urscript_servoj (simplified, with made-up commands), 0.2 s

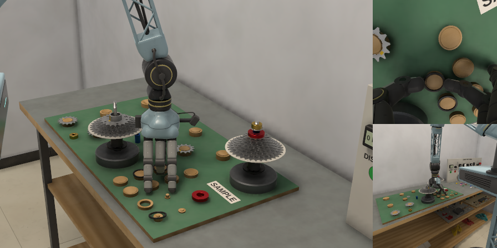R joints -40 49 -13 119 36 16 99, 538 267 25, 0 0 -100, -22 -98 0, 33, tips 0 -30 158, 30 107 170, 0 26 161, -30 111 168. Torso joints 602. Camera 300 -976 740, 22 88 -42, 97 -24 1
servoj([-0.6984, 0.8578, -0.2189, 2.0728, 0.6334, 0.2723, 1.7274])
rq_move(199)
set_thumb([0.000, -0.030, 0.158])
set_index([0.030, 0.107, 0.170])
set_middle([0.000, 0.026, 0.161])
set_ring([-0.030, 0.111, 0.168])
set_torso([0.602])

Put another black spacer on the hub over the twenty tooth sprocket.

servoj([-0.7043, 0.8475, -0.2260, 2.0765, 0.6308, 0.2802, 1.7304])
rq_move(224)
set_thumb([0.000, -0.028, 0.157])
set_index([0.030, 0.100, 0.173])
set_middle([0.000, 0.020, 0.158])
set_ring([-0.030, 0.109, 0.170])
